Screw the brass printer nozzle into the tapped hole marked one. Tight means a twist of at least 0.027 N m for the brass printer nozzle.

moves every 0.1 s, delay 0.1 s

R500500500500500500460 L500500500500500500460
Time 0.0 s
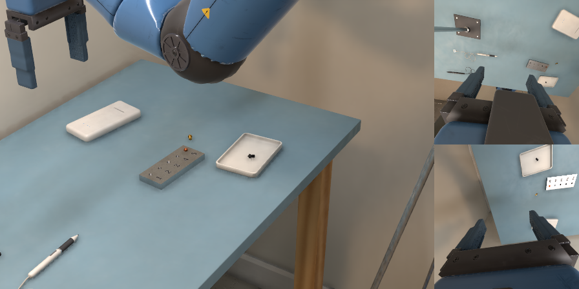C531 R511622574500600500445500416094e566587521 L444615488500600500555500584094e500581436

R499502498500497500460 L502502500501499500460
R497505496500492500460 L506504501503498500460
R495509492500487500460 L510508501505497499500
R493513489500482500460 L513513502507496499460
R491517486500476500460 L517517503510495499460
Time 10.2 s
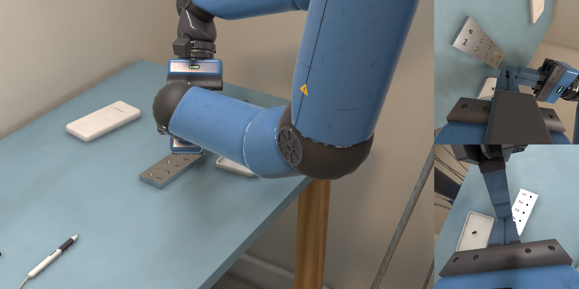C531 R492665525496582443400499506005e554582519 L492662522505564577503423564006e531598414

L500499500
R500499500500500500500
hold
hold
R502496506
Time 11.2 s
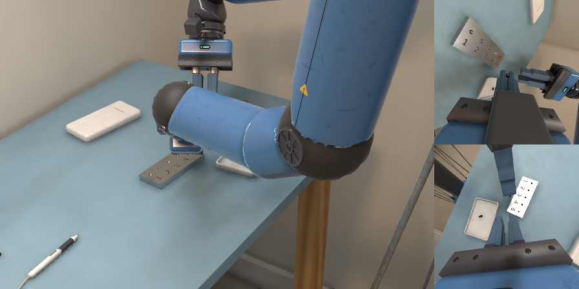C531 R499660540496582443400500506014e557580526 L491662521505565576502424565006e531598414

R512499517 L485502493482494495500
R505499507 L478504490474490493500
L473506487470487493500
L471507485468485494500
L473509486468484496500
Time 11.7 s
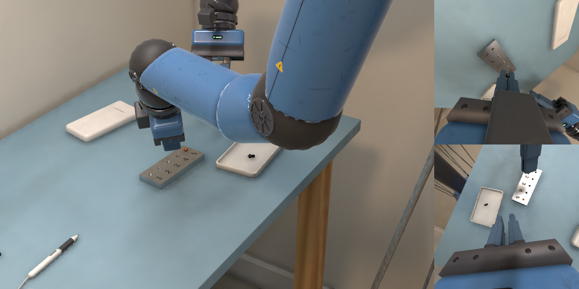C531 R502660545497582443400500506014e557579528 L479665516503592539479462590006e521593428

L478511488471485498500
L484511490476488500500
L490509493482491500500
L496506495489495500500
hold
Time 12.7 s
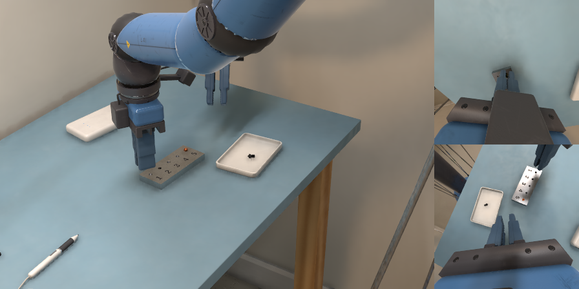C531 R502660545497582443400500506014e557579528 L472671511500600500460500592006e510579449

L504504502
L504505501
L503505501500499501500
L501504500
L500503500500500500500
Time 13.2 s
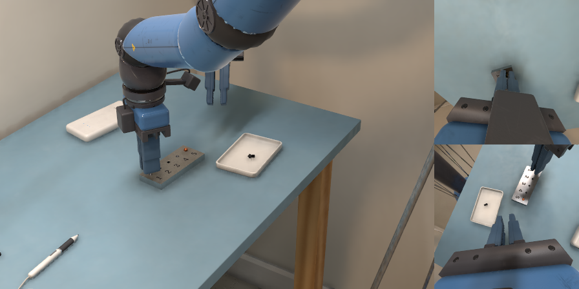C531 R502660545497582443400500506014e557579528 L473674511499600500459500591006e510577451

L500502500
L500502500
L500502500
hold
hold
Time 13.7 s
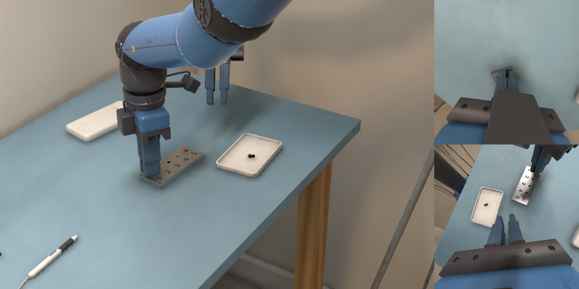C531 R502660545497582443400500506014e557579528 L473674511500600500459500591006e509576452

hold
L500501500500523500500
L500501500500546500500
L500501500500554500500
L500501500500555500500
L500500500500555500500
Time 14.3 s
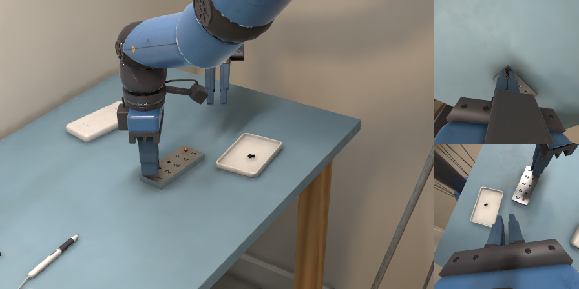C531 R502660545497582443400500506014e557579528 L473674511500600500523500597006e509576452

L500500500500554500500
L500500500500554500500
L500500500500554500500
L500500500500554500500
L500500500500554500500
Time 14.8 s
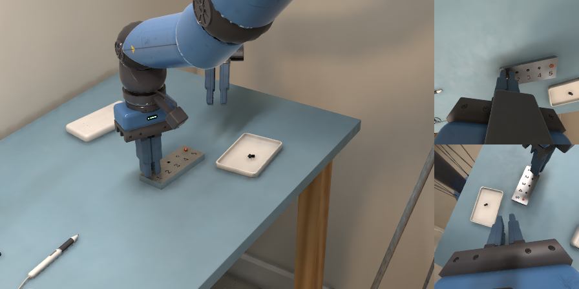C531 R502660545497582443400500506014e557579528 L473674511500600500596500529006e509576452

L500500500500554500500
L500500500500554501500
L500500500500554501500
L500500500500554500500
L500500500500554500500
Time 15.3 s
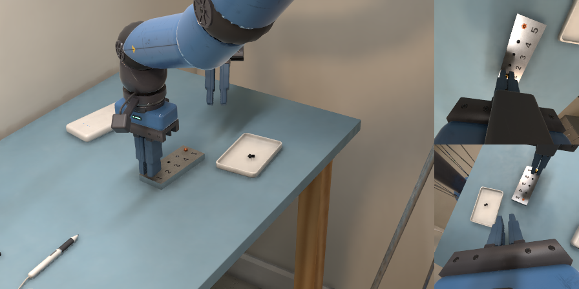C531 R502660545497582443400500506014e557579528 L473675511500600500574500432006e509576452

L500500500500554500500
L500500500500554500500
L500500500500550500510
L500500500500531500508
L500500500500511500500
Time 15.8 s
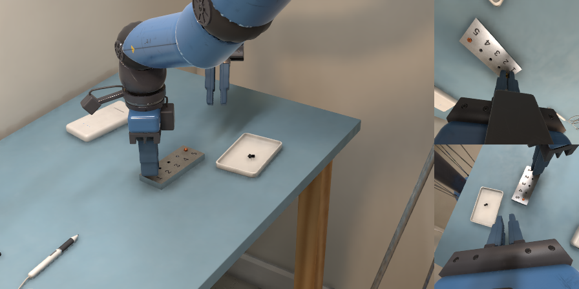C531 R502660545497582443400500506014e557579528 L473675511500600500486500401006e509576452

hold
hold
hold
hold
hold
L501500500500477500500
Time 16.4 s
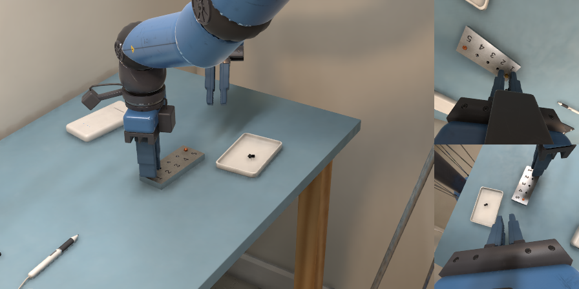C531 R502660545497582443400500506014e557579528 L473675511500600500482500402014e509576452

L501499500500453500500
L500499500500446500500
L500499499500446500500
L500500499500445500500
L501500499500445500500
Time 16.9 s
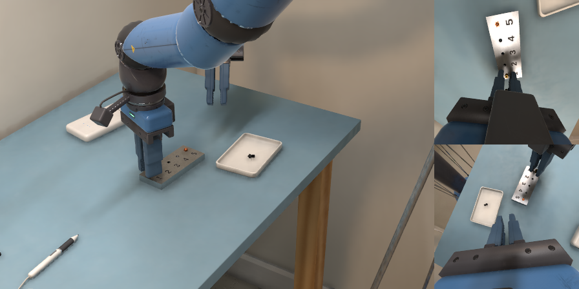C531 R502660545497582443400500506014e557579528 L473675511500600500572500430014e509576452

L500499500500446500500
L500499500500446500500
L500499500500445500500
L501500499500445500500
L501500500500445500500
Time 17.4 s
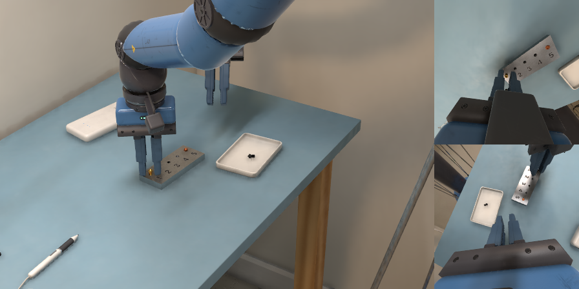C531 R502660545497582443400500506014e557579528 L473674511500600500596500527014e509577451

L500500500500446500500
L500499500500446500500
L500499500501445500500
L500500500501446500500
L500500499500446500500
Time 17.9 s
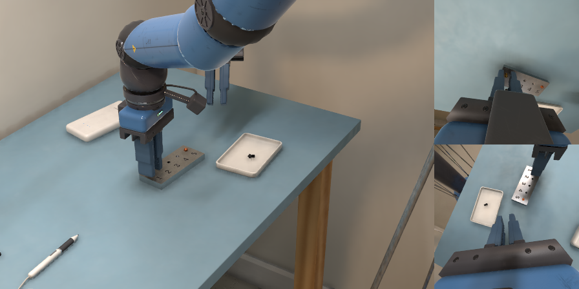C531 R502660545497582443400500506014e557579528 L473674512499600500534500594014e509577451

L500499500500445500500
L501500500500445500500
L501500500501446500500
L500500500501450500500
L500502499500469500500
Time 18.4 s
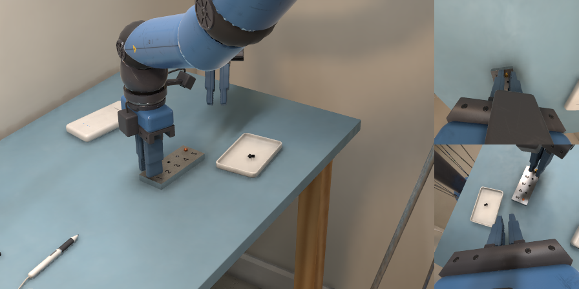C531 R502660545497582443400500506014e557579528 L474674511499600500437499577014e510577451

L500504500500489500500
L500505500
L500503500
hold
hold
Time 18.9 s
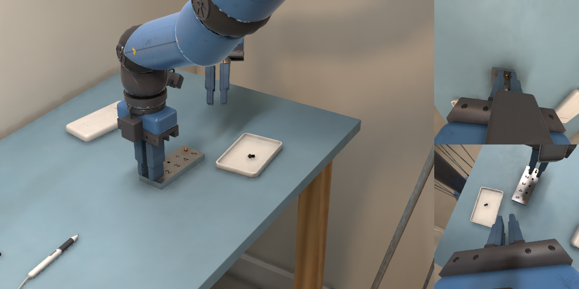C531 R502660545497582443400500506014e557579528 L474676511500600500423500564014e508575453

hold
L500498500
L500494500500500500486
hold
L500498500
hold
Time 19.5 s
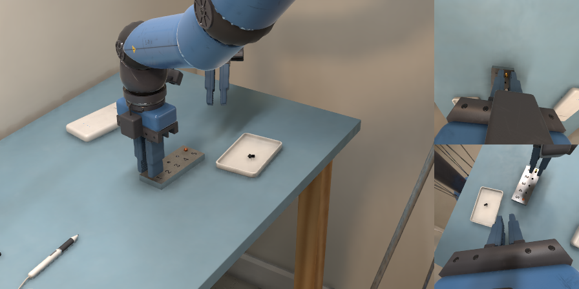C531 R502660545497582443400500506014e557579528 L473674511500600500423500564012e509577451

hold
L500499500
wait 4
L500498500
hold
hold
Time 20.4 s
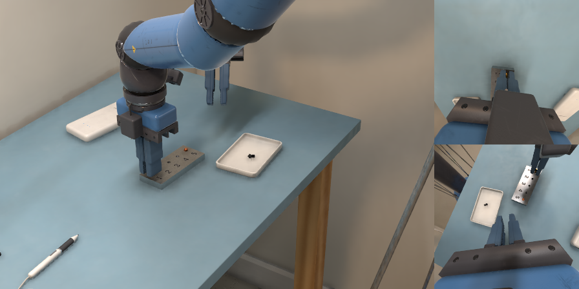C531 R502660545497582443400500506014e557579528 L473674511500600500423500564006e509577451

hold
L500499500500523500500
L500499500500547500500
L500499500500554500500
L500498499500554500500
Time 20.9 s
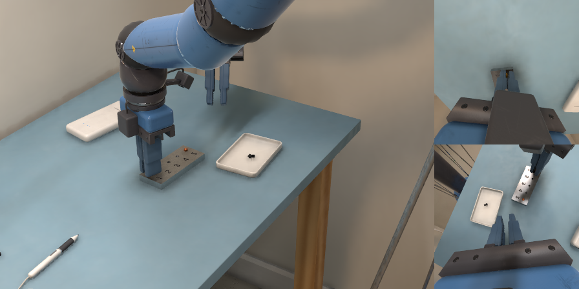C531 R502660545497582443400500506014e557579528 L473674511500600500460500592006e509576451

L500498500500555500500
L500499500500555500500
L500499500500554500500
L501499500500554500500
L501499500500555500500
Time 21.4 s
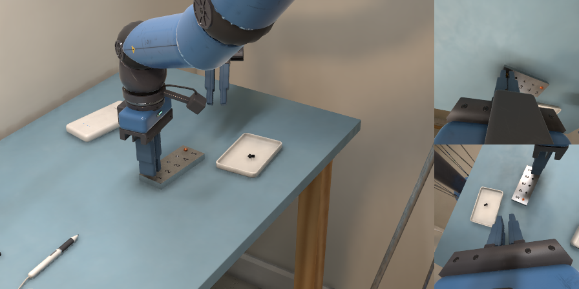C531 R502660545497582443400500506014e557579528 L473674511500600500559500581006e509577451

L500499500500555500500
L500499500500554500500
L500498500500554501500
L500498500500555501500
L501499500500555500500
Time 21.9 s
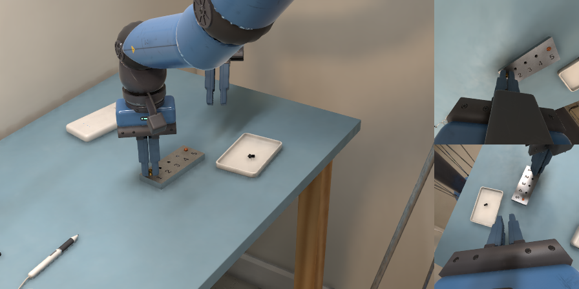C531 R502660545497582443400500506014e557579528 L473674511499600500599501490006e510577451

L501499500500554500500
L500499500500554500500
L500499500500555500500
L500499500500555500500
L500499500500555501500
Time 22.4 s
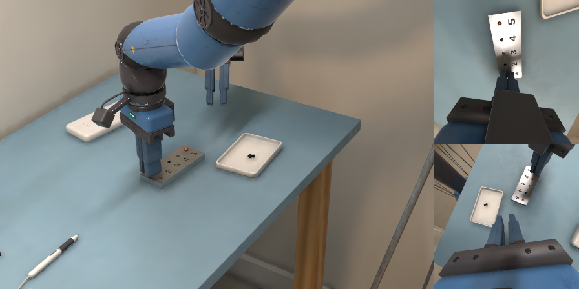C531 R502660545497582443400500506014e557579528 L473674511500600500540500409006e509576452

L500499500500551501510
L500499499500531500508
L500498500500510500500
hold
L501500499500496500500
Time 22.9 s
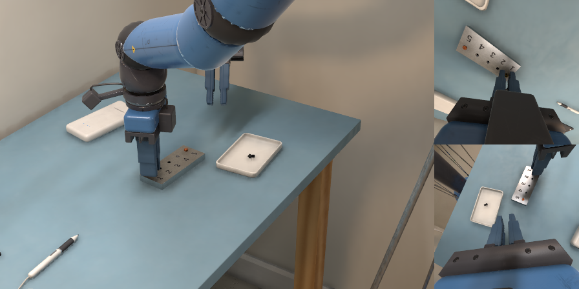C531 R502660545497582443400500506014e557579528 L473674512500600500482500402016e509577451

L501501499500477500500
L500500500500456500500
L500500500500447500500
L500500499500445500500
L500499500501446500500
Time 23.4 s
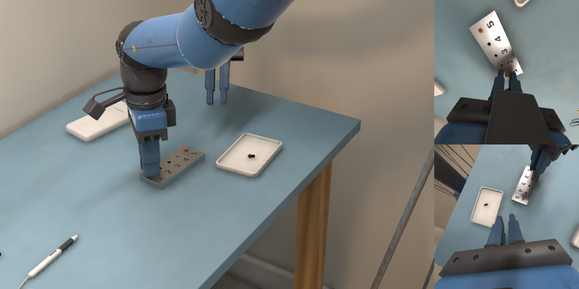C531 R502660545497582443400500506014e557579528 L473674511500600500547500412014e509576451

L500499500501446500500
L501500499500445499500
L500500500500445499500
L500500500500446500500
L500500500500445500500
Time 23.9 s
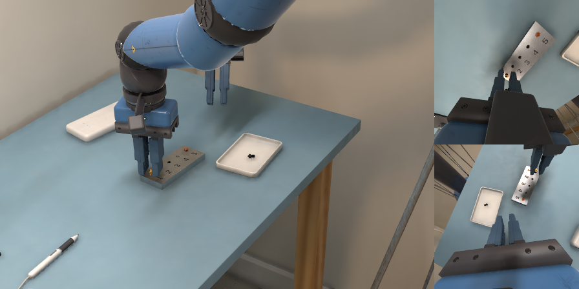C531 R502660545497582443400500506014e557579528 L473674511500600500599500486014e509577451

L500499500500445500500
L500499500500446500500
L501500499500446500500
L501500500500446500500
L500500500500445500500
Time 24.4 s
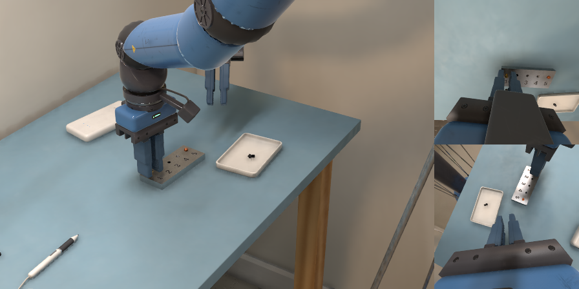C531 R502660545497582443400500506014e557579528 L473674511500600500562500579014e509577451

L500499500501445500500
L500499500501446500500
L500500499500446500500
L500499500500445500500
L500500500500449500486
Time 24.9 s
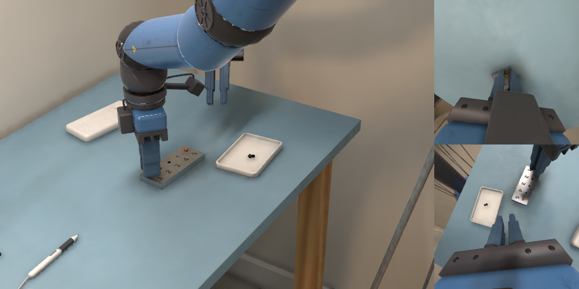C531 R502660545497582443400500506014e557579528 L473674511500600500453500589014e509577451

L500500500500469500500
L500500500500489500500
hold
hold
hold
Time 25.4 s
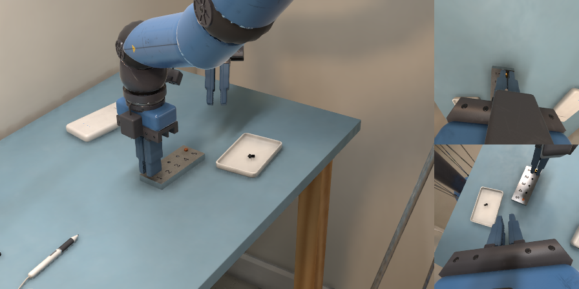C531 R502660545497582443400500506014e557579528 L473674511500600500423500564006e509576452

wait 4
L500501500501524500500
L500501500501547500500
L500501500500554500500
L500501500500555500500
L500501500500554500500
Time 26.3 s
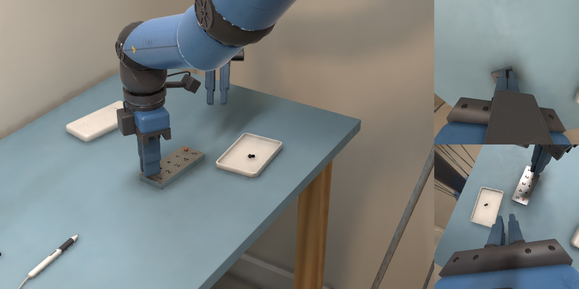C531 R502660545497582443400500506014e557579528 L473674511500600500479500598006e509577451

L500501500500554500500
L500501500500555501500
L500501500500555501500
L500501500500555500500
L500501500500554500500
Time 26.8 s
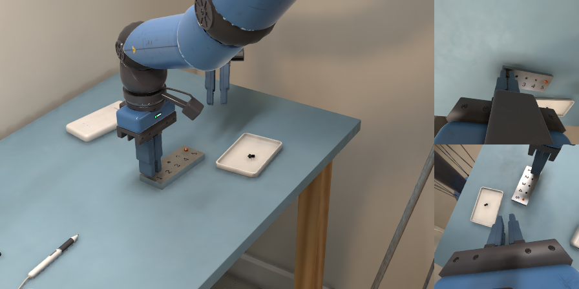C531 R502660545497582443400500506014e557579528 L473674511500600501575500567006e509576451

L500501500500554500500
L500501500500555501500
L500501500500555501500
L500501500500554500500
L500501500500554500500
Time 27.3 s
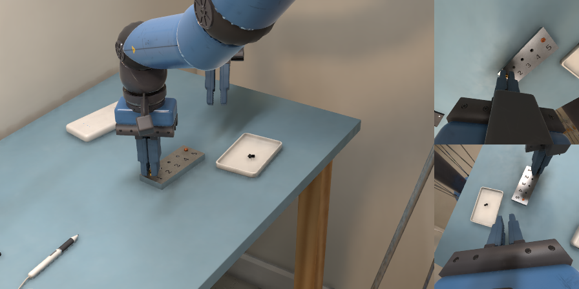C531 R502660545497582443400500506014e557579528 L473674511500600500595500469006e509576452

L500501500500555501500
L500501500500555501500
L500501500500555500500
L500501500500555500500
L500501500500551500510
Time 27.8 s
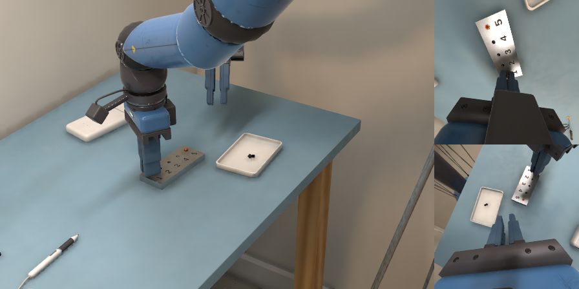C531 R502660545497582443400500506014e557579528 L473674511500600500520500402006e509576452

L500501500500531500508
hold
hold
L500501500500500500500
hold
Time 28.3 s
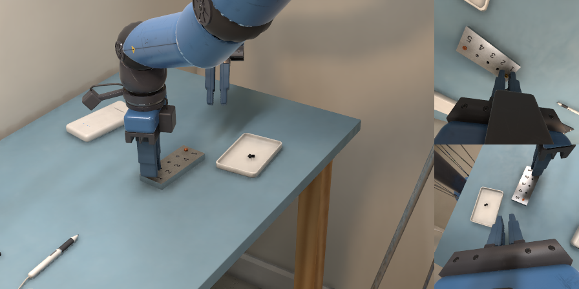C531 R502660545497582443400500506014e557579528 L474675511500600500483500402014e509576452

L500499500501496500500
L500499500501477500500
L500499499500456500500
L500500500500447500500
L500500500500446500500
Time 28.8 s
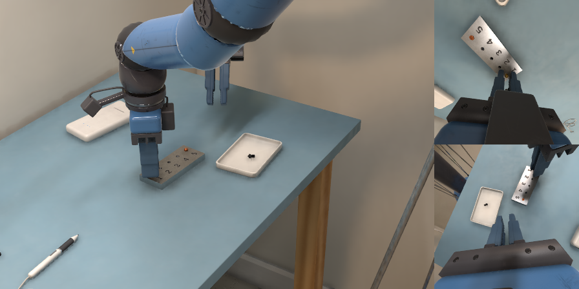C531 R502660545497582443400500506014e557579528 L473675511500600501517501401014e509576451

L500500500500445500500
L501500499500445500500
L501500499500446499500
L500500500500446499500
L500499500500445500500
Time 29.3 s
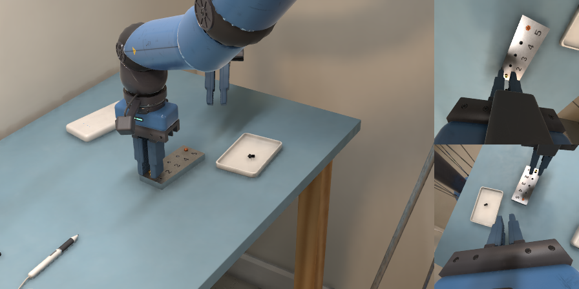C531 R502660545497582443400500506014e557579528 L473675511500600501597500475014e509576452

L500500500500445500500
L500500500500445500500
L500499500500446500500
L501500500500446499500
L500500500500445499500
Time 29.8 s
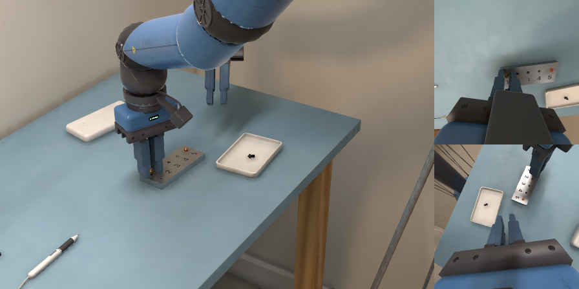C531 R502660545497582443400500506014e557579528 L473675511500600500570500571014e509576452

L500499500500445500500
L500499500500446500500
L500500500500446500500
L500500500500445500500
L500499500500445500500
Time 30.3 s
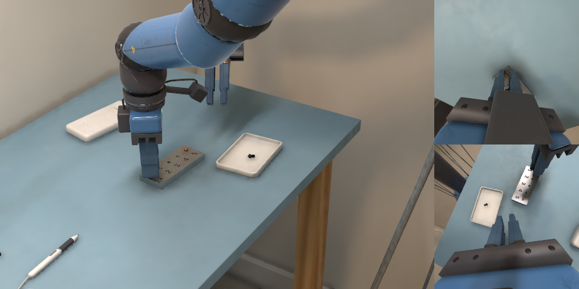C531 R502660545497582443400500506014e557579528 L473675511500600500473500596014e509576452

L500499500500449500486
L500500500501469500500
L500500500501490500500
L500500499500498500500
hold
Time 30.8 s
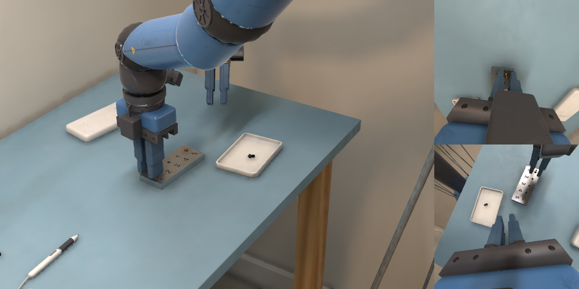C531 R502660545497582443400500506014e557579528 L473675512500600501424500565012e509576452

hold
hold
hold
L500500499500524500500
L500500499500547500500
L500500499499554501500
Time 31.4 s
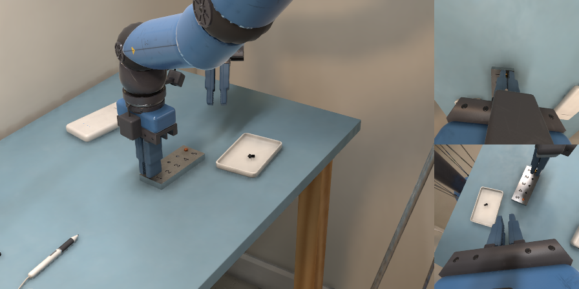C531 R502660545497582443400500506014e557579528 L473675511500600501442500581006e509576451

L500500499499554501500
L500500500500554500500
L500500500500554500500
L500500500500555500500
L500500500500555500500
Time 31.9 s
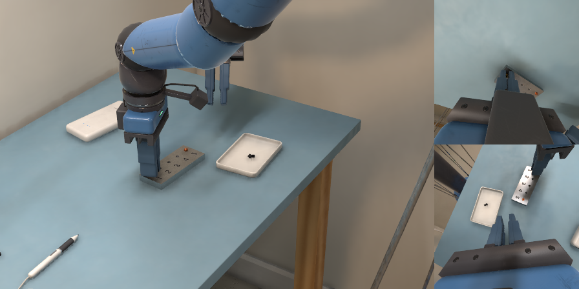C531 R502660545497582443400500506014e557579528 L473675511500600500541500591006e509576452

L500500500500554500500
L500500500500554501500
L500500500500555501500
L500500500500555500500
L500500500500555500500
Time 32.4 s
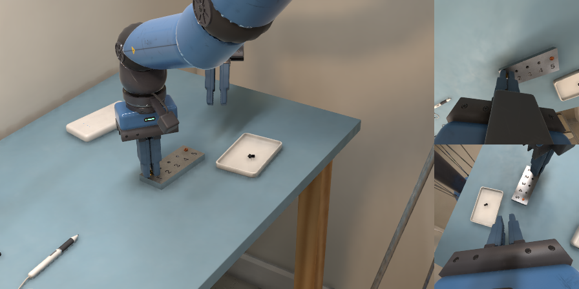C531 R502660545497582443400500506014e557579528 L473675511500600500599500510006e509576452

L500500500500555500500
L500500500500554501500
L501500500500554501500
L501500500500555500500
L500500500500555500500
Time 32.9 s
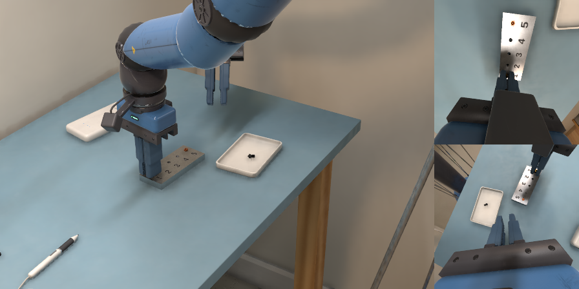C531 R502660545497582443400500506014e557579528 L473675511499600500559500419006e509576452

L500500500500554500500
L500500500500550500510
L500500500500531500508
L500500500500511500500
hold
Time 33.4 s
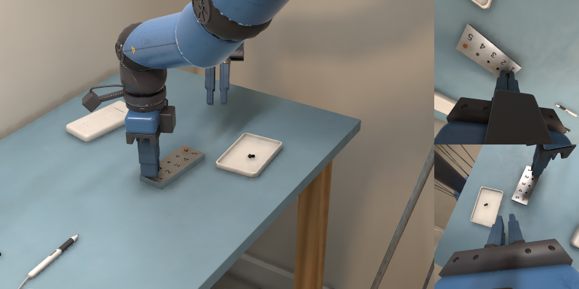C531 R502660545497582443400500506014e557579528 L473675511500600500483500401011e509576452

L500500500500496500500
L500500499500477500500
L500499499500456500500
L501499500500447500500
L500499500500445500500
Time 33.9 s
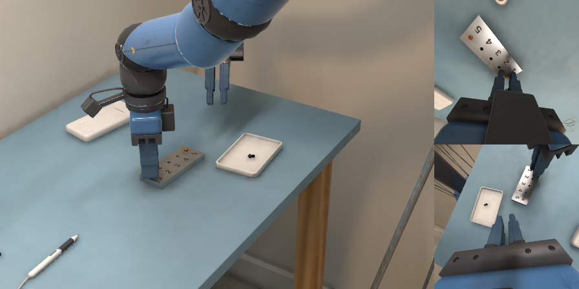C531 R502660545497582443400500506014e557579528 L473675511500600500517500401014e509576452

L500499500500445500500
L500500500500446500500
L500500500500446500500
L500499500500445500500
L500499500500445500500
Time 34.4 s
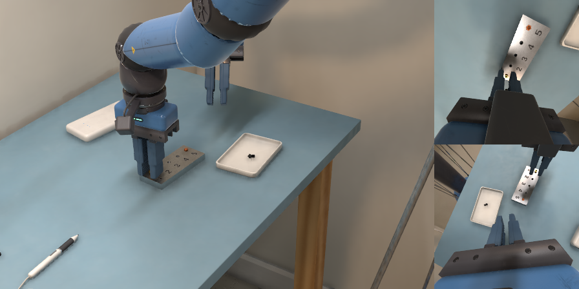C531 R502660545497582443400500506014e557579528 L473675511500600500594500465014e509576452

L501499500500446500500
L500499500500446500500
L500500499500445500500
L500500500501445500500
L500500500501446500500
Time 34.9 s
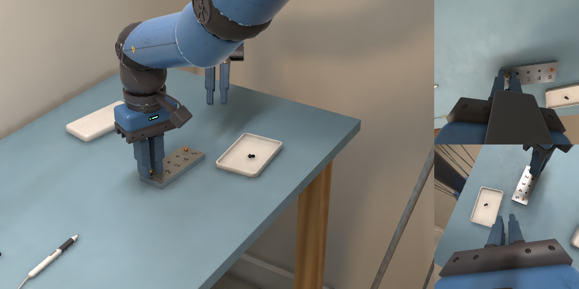C531 R502660545497582443400500506014e557579528 L473675511500600500570500572014e509576452

L500500499500446500500
L501500499500445500500
L501500500500445500500
L500500500500446500500
L500499500500446500500
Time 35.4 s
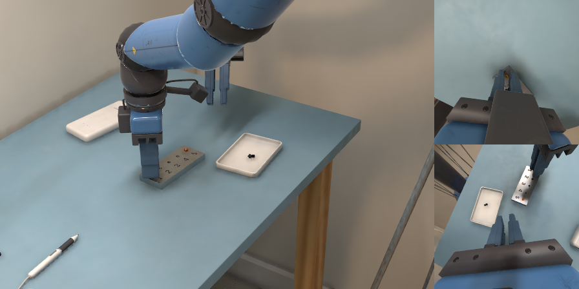C531 R502660545497582443400500506014e557579528 L473675511500600500473500596014e509576452

L500499500500449500486
L500500500501468500500
hold
L500500500500499500500
hold
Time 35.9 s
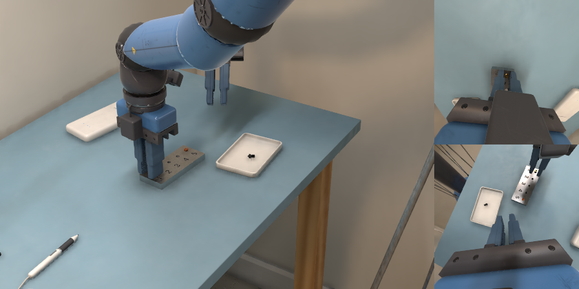C531 R502660545497582443400500506014e557579528 L473675511500600500424499564007e509576452

hold
hold
hold
L500500500500523500500
L500500500500546500500
L500500500500554500500
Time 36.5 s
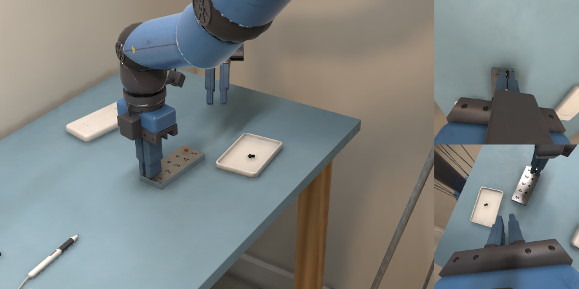C531 R502660545497582443400500506014e557579528 L473675511500600500442500581006e509576452

L500500500500554500500
L500500500500554500500
L500500500500555500500
L500500500500555500500
L500500500500555500500
